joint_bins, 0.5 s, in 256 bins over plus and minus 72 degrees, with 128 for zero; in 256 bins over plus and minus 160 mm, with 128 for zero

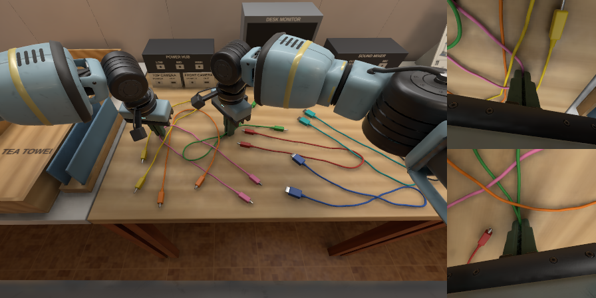R joints 119 7 -94 65 89 -85 113, 594 -17 12, 0 0 -100, 81 58 0, 3. L joints 123 38 -100 96 80 -73 54, 586 185 16, 21 -2 -98, 12 99 0, 2. Torso joints 337. Base. Head 0 53. Camera 211 0 429, 60 0 -80, 0 -100 0

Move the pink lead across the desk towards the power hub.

129 128 128 129 128 127 128 0 138 133 133 124 139 118 116 1 128 128 128 128 128 128
